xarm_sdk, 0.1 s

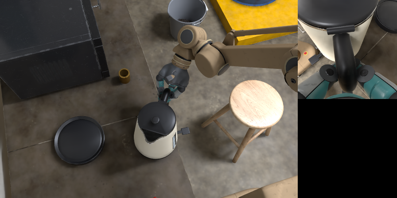R 531 330 1006, -47 53 -71, 87 38 -30, 33, tips 0 -7 117, 9 5 119, -55 32 121. Camera 139 506 1890, 41 -13 -90, -29 -96 0
arm.set_servo_cartesian([531.0, 329.5, 1006.3, -156.7, -39.8, 98.0])
arm.set_gripper_position(210)
arm.move_thumb(0.0, -6.8, 117.3)
arm.move_index(8.5, 4.9, 119.3)
arm.move_middle(-55.2, 31.9, 121.1)

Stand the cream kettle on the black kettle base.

arm.set_servo_cartesian([530.7, 329.1, 1010.6, -155.2, -41.1, 97.0])
arm.set_gripper_position(114)
arm.move_thumb(0.0, 11.2, 101.2)
arm.move_index(-15.4, -8.8, 92.6)
arm.move_middle(-25.0, 14.8, 116.9)
